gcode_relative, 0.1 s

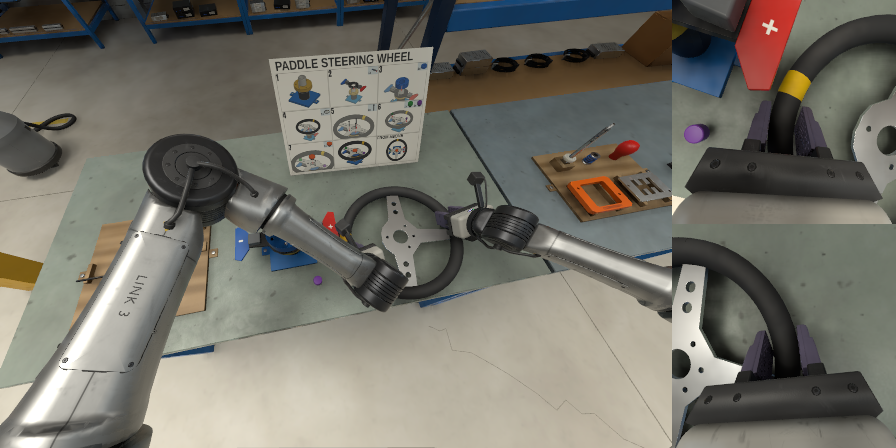R 520 -302 29, 59 24 -77, 38 -92 0, 32. L 412 -36 30, 59 25 -77, 38 -93 0, 32. Base. Head 0 63. Camera 223 0 564, 45 0 -89, 0 -100 0

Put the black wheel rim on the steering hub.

T1 G91 G1 X1.5 Y-9.2 Z9.6 A0.0 B0.1 C-0.9 S0.0
T2 G91 G1 X5.8 Y-7.6 Z9.6 A-0.2 B0.2 C-1.0 S0.1
